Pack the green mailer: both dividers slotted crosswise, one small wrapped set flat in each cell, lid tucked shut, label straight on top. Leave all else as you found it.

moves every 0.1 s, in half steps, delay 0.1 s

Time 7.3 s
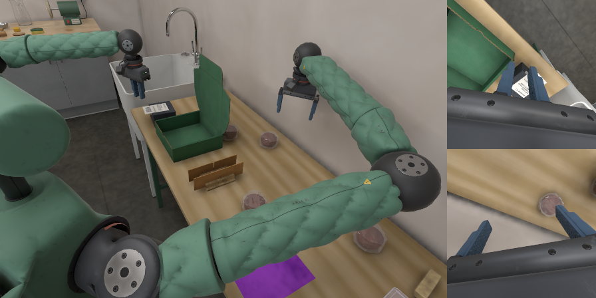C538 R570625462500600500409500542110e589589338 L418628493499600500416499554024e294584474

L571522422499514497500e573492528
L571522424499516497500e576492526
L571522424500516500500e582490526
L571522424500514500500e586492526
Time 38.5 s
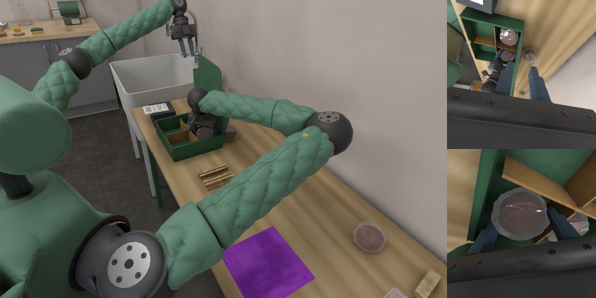C538 R485669488511595529406500535082e569594386 L463602549524589461588497548026e359592491

hold
hold
R501500498500500500510
R501500498500500500506
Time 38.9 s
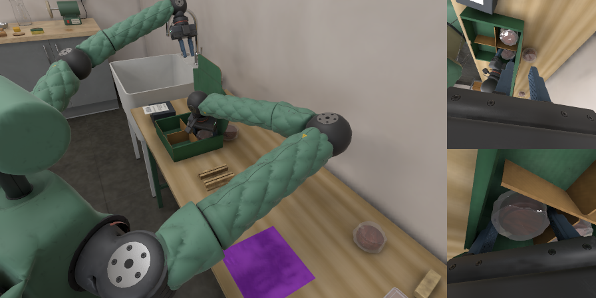C538 R485672488511595529406500535082e569596386 L463602549524589461588497548026e359592491

hold
hold
hold
hold
R499496497
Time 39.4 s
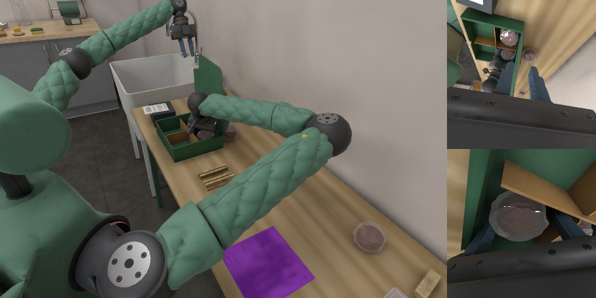C538 R485672488511595529406500535092e569596386 L463602549524589461588497548026e359592491

hold
R498482493
R494456486
R491426476
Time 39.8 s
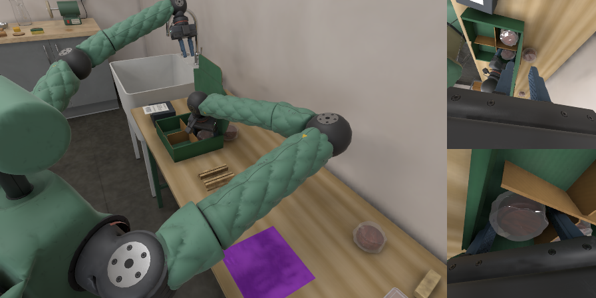C538 R485671487511595529406500535088e569595386 L463602549524589461588497548026e359592491

R491404470
R503408457500510500500e505460470
R528436438499528502500e516470457
R552466424501544504500e532488441
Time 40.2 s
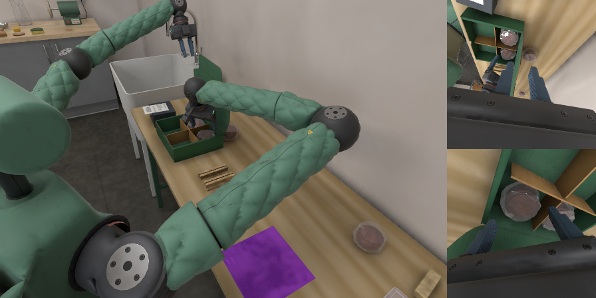C538 R484654481511595529407500537088e570587380 L463602549524589461588497548026e359592491

R567492415501554504500e538502434
R576506409501560504514e540510429
R578510409499562504500e540514427
R581508413499564504500e538518426
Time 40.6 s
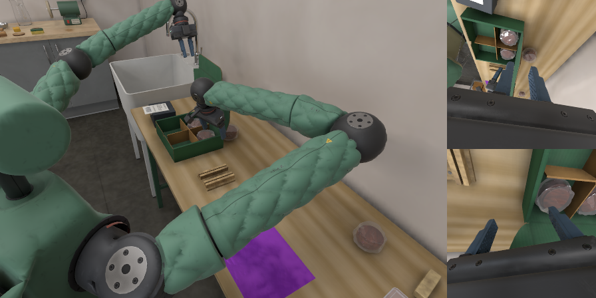C538 R497651464518595524427497568088e578584365 L463602549524589461588497548026e359592491

R585508420499566504500e537520426
R590504436501566504500e531520430
R596500457501568504500e525520441
R605496479499570504500e519518456
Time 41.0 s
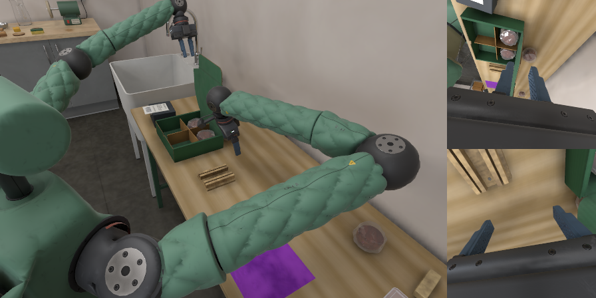C538 R515653448524596514466494594102e586587347 L463602549524589461588497548026e359592491

R604494504499566504500
R595492524501566504500
R578490540501566503500
R545492555501568503500e483494560
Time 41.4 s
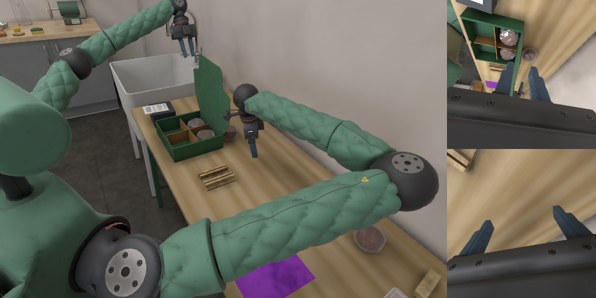C538 R537652448524597502516494599102e589590339 L463602549524589461588497548026e359592491

R509494570501570503500e472488588
R474496582501566503500e461488607
R448500588501564504500e453492619
R433500590501564504500
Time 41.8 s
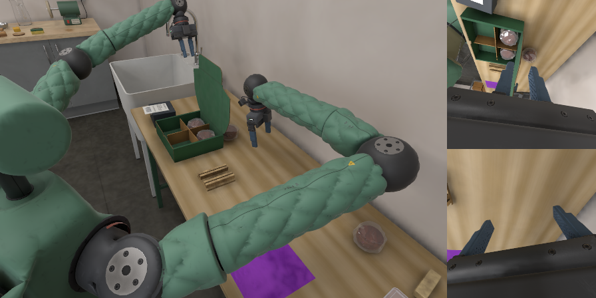C538 R541652462520598491561495579102e584588352 L463602549524589461588497548026e359592491

R430500587501562503500
R428500588503562503500
R429500589503560503500e438506606
R429506589501560504500e435510603
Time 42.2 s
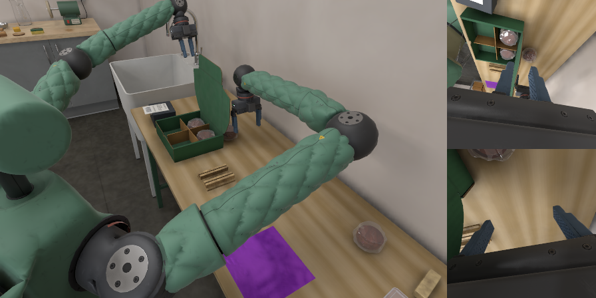C538 R527652481511598484590497543102e574586374 L463602549524589461588497548026e359592491

R430512587501558504500e435516599
R443528572503548503500
R466544541502530501500
R487542515502514501500
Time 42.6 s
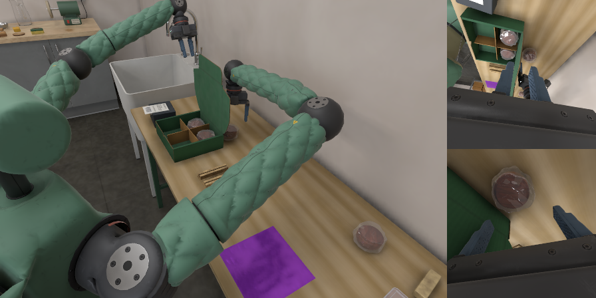C538 R513656499501598482600500504102e562587392 L463602549524589461588497548026e359592491

R497522501
hold
hold
hold
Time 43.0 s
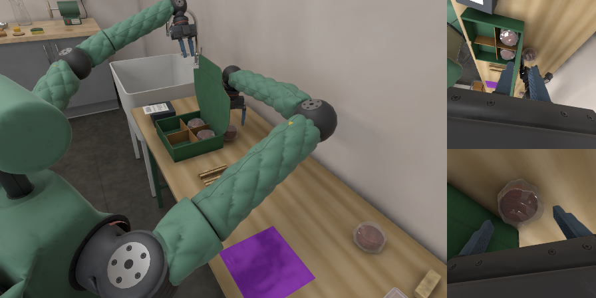C538 R512662501500598482600500497102e561590394 L463602549524589461588497548026e358592491

hold
R498518499
R494538498
R494548498
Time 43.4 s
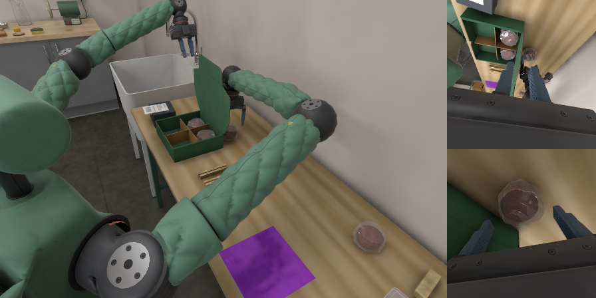C538 R511663501500598482600500498102e561591394 L463602549524589461588497548026e358592491

R497544497
R499528497
hold
hold
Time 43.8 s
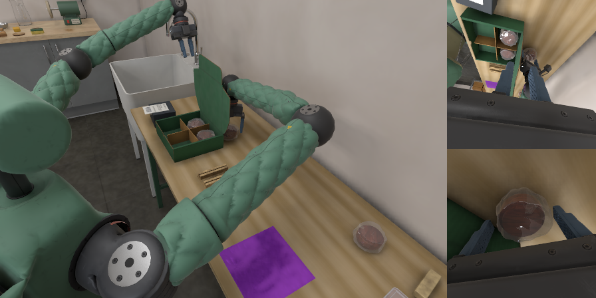C538 R511672501500598482600500498102e562595396 L463602549524589461588497548026e358592491

R499496497500500500493
hold
hold
R501498498500500500493
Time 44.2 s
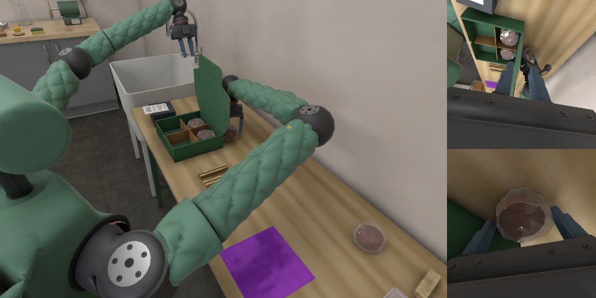C538 R511672501500598482600500498095e562595396 L463602549524589461588497548026e358592491

hold
R499496497500500500493
hold
R501496498500500500493
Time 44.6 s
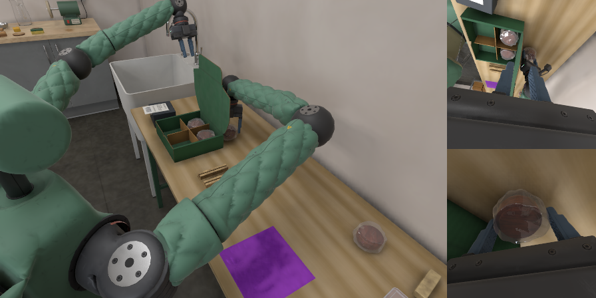C538 R511673501500598482600500498082e562595396 L463602549524589461588497548026e358592491

hold
R501496498500500500493
R499496497
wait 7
R501466496
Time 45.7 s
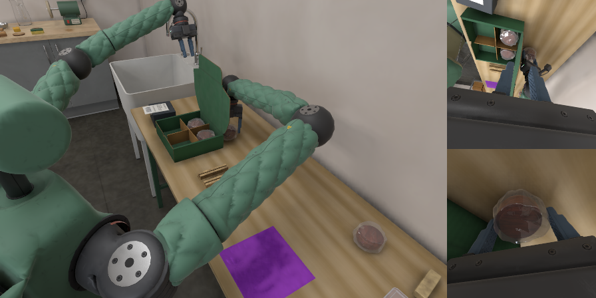C538 R511672501500598482600500498082e561595396 L463602549524589461588497548026e358592491

R501434496502498501500e487478506
R501406498502496501500
R500390500500492500500
R502386501500488500500
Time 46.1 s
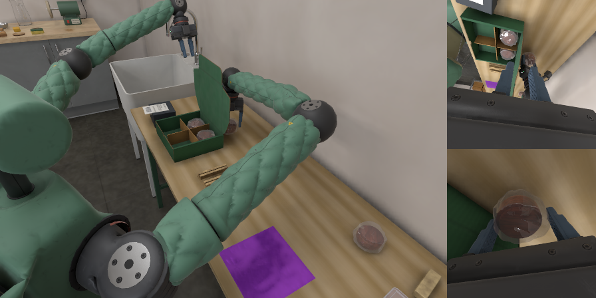C538 R511661501500598483600500499082e561590394 L463602549524589461588497548026e358592491

R504386501500484500500
R506386502500482500500
R506386502500480500500e471464512
R506386500500480500500e469462513
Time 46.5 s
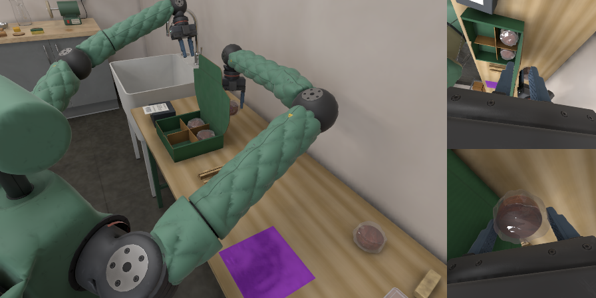C538 R512638502501599483600500510082e558581393 L463602549524589461588497548026e359592491

R504388499501480498500
R506386502501478498500
R506388502500480500500e457454516
R504390501500480500500e448438511
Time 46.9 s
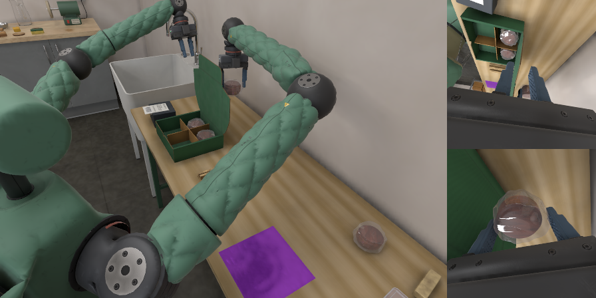C538 R513614502505599483597500525082e553571392 L463602549524589461588497548026e359592491

R499388497500478500500e439426506
R483390494500476500500e438436509
R466398489501476498500e434438508
R440420483501476498500e442452511
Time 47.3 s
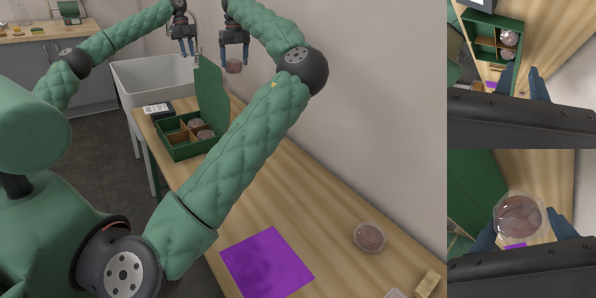C538 R512591503507598484591500540082e543554389 L463602549524589461588497548026e359592491

R419434476500476500500e452468512
R406458472500478500500e463484517
R402478473500478500500e469492519
R397504473499476502500e473500525
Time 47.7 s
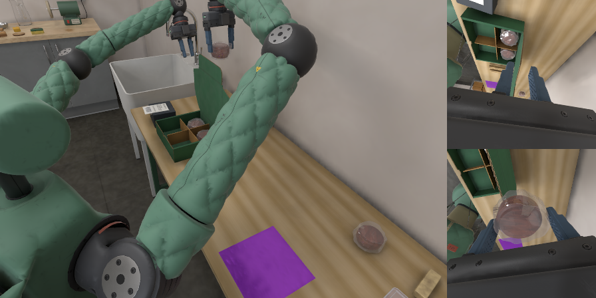C538 R497578499510598486583499555082e534544388 L463602549524589461588497548026e359592491

R404530478499474502500e481510527
R421560485500476500500
R435580492500476500500
R451592495499478502500
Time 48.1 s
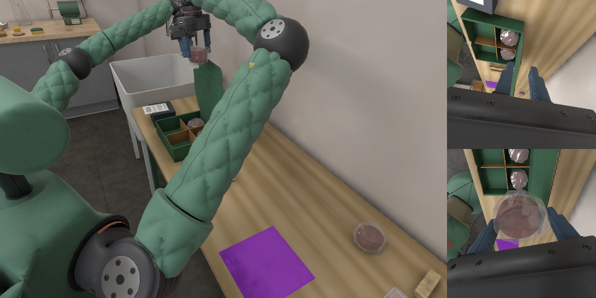C538 R477584495513598488572499570082e531543390 L463602549524589461588497548026e359592491

R459598497499480502500e502544540
R460598500499480502500e499544542
R458596499500480500500e496546545
R458598499502480501500e498552546
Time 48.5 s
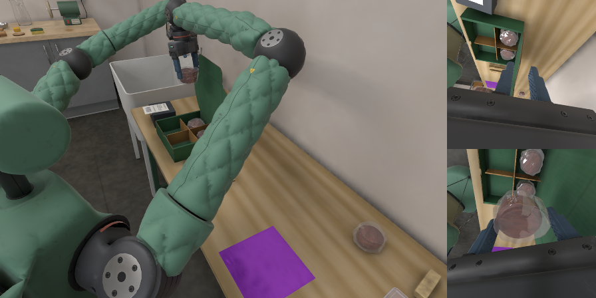C538 R467605495514598489560500580082e531550396 L463602549524589461588497548026e359592491

R458600499502480501500e494554546
R460598500500480500500e491554548
R460598500500478500500e490560551
R460598500499478502500e495572553
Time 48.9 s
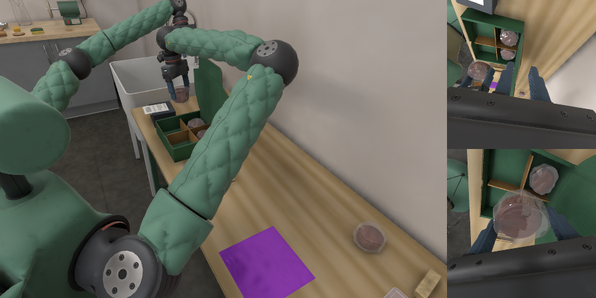C538 R458626495516598492548500588082e531558403 L463602549524589461588497548026e359592491

R460596500499480502500e492574552
R466580500500484500500
R473562500502488501500
R486530498502492501500
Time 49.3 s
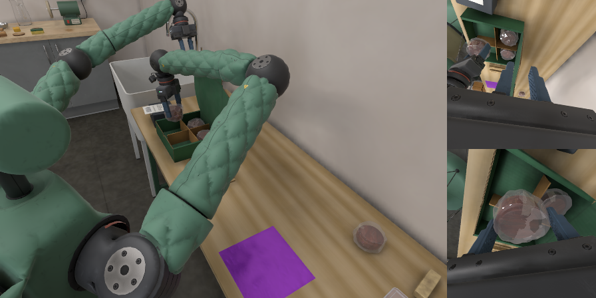C538 R450647496517598493534501594082e529569411 L463602549524589461588497548026e359592491

R495508496
hold
hold
R501516498
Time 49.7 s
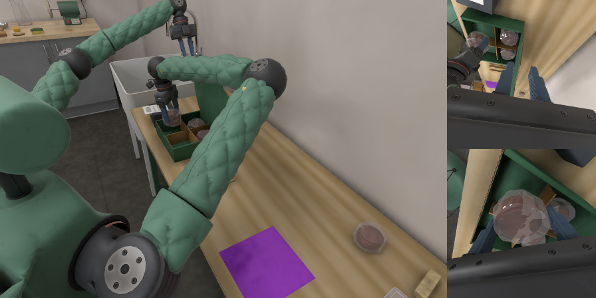C538 R448651496517598495531500595082e529571413 L463602549524589461588497548026e359592491

R499538496
R499556496
R501560498
R501556498e495536522
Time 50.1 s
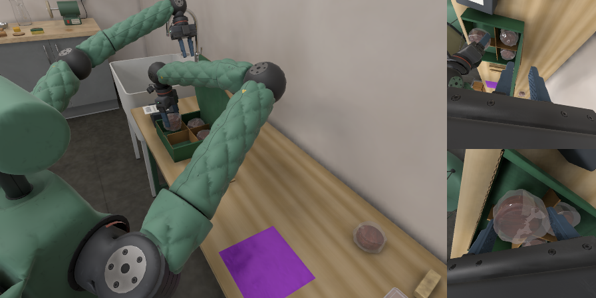C538 R448658496517598495531500595082e529575414 L463602549524589461588497548026e359592491

R501544496
R499536496
R501530496
R501516498
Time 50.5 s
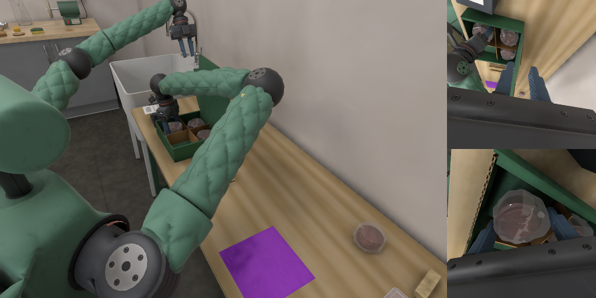C538 R448669496517598495531500595082e529579417 L463602549524589461588497548026e359592491

hold
hold
R501496498500502500510
R501496498500502500506
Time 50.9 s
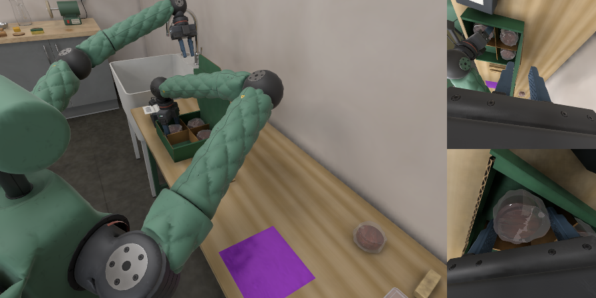C538 R448672496517598495531500595082e529581417 L463602549524589461588497548026e359592491

hold
hold
R501492498
R496468499
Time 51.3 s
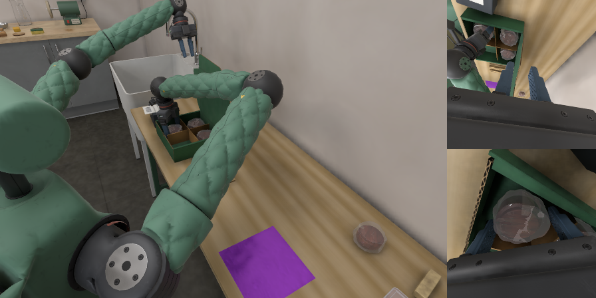C538 R448672496517598494532500595088e529581417 L463602549524589461588497548026e359592491

R492438499
R487410502
R488396498e483464493
R519416475e512468475
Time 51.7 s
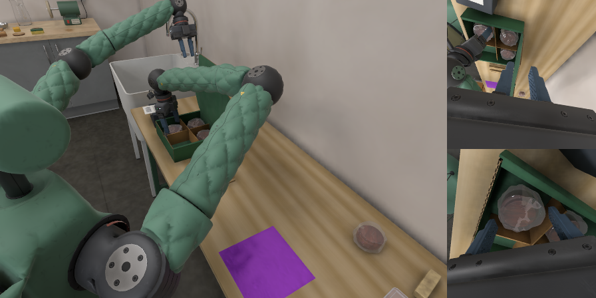C538 R446661496517598494532500595088e528576416 L463602549524589461588497548026e359592491

R555452448500498500514e550482455
R579480431
R585492425
R588500423
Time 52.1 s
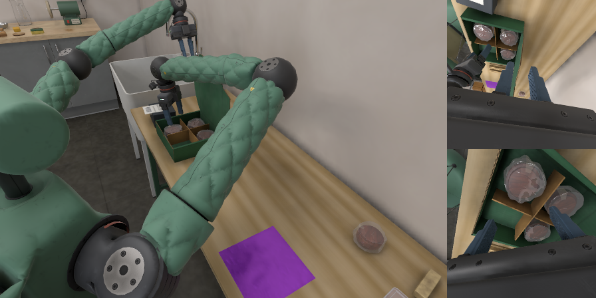C538 R455649488517598495531500595101e537569406 L463602549524589461588497548026e359592491

R588500421e579508431
R586500423e573508429
R588500421e575512423
R588500423e571518422
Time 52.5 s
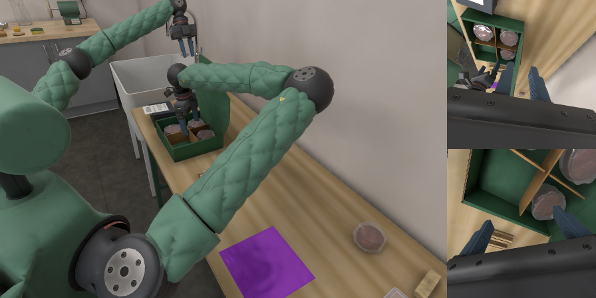C538 R473650472517598495531500595102e554568389 L463602549524589461588497548026e359592491

R589500426e568520419
R592500424e567524415
R588498428e564526413
R588498430500498500500e558528412
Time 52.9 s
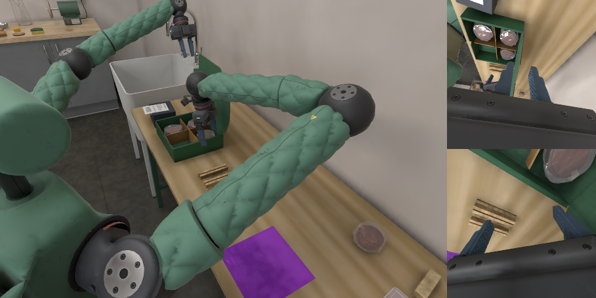C538 R492650456517598495531500595102e569571369 L463602549524589461588497548026e359592491

R592500429e556532405
R590500430e549534407
R590500430e545538405
R590500430e542540402
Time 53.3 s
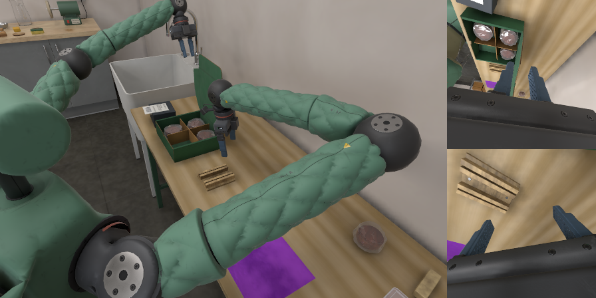C538 R511651441516599495530500595102e582576347 L463602549524589461588497548026e359592491

R590500430e538546403
R592498429e533546399
R590498430e526548401
R587498431e521550404
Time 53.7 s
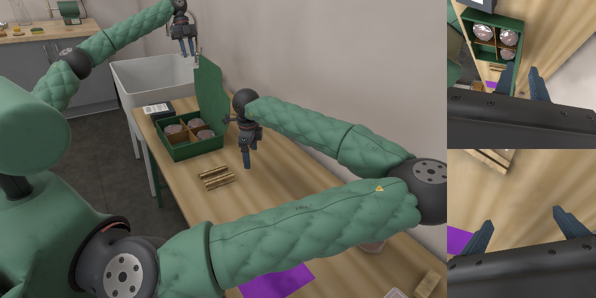C538 R531651427516599495530500595102e590585323 L463602549524589461588497548026e359592491

R587500431e516554406
R589500432e511554407
R590500430e507558408
R590498430499498497500e502558408
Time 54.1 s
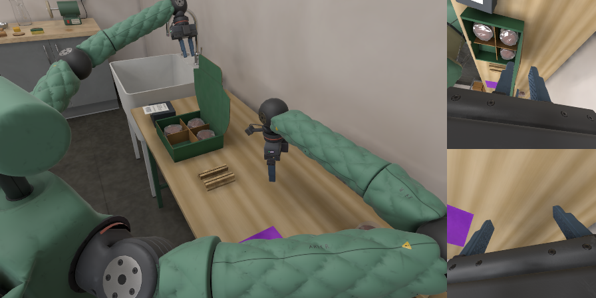C538 R551652412516599495530500595102e594597299 L463602549524589461588497548026e359592491

R590498430
R590498430
R590498430500500500500
R589500432
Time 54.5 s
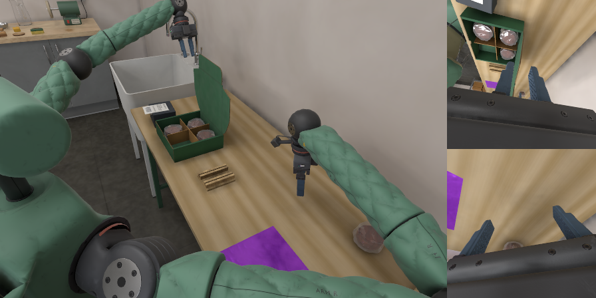C538 R570652397517598495529500596102e593611278 L463602549524589461588497548026e359593491

R590498430
R590498430
R589498432
R590500430
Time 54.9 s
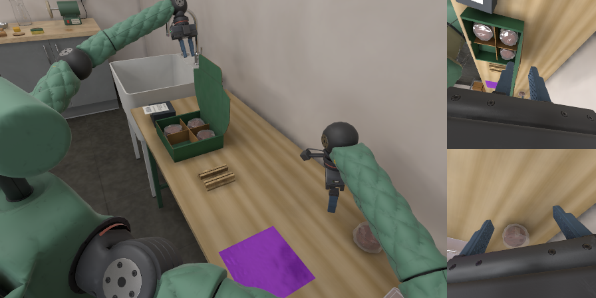C538 R590653383516599495529500596102e589625262 L463602549524589461588497548026e359593491

R589500432
R587504433e481542467
R583514437499498497500
R559534454
